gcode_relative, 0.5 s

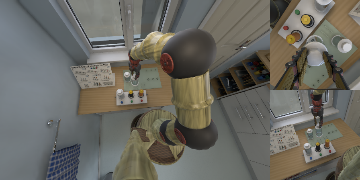R 448 293 331, 1 0 -100, 51 86 0, 40. Camera 32 207 1065, 35 7 -93, 20 -98 0

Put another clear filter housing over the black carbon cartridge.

G91 G1 X-62.4 Y10.0 Z28.9 A-0.1 B0.2 C36.3 S31.2
